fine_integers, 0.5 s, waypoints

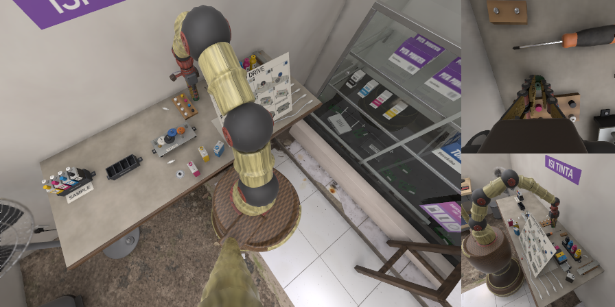R 639 -233 876, 0 0 -100, -96 29 0, 11. Base. Camera 6 124 1650, 28 -28 -92, -73 -69 -1
63862,-23284,87568,18641,-25264,65,1148,0,0,0

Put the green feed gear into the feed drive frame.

59746,-17124,96964,23888,-21625,5474,3,2,-2,-1
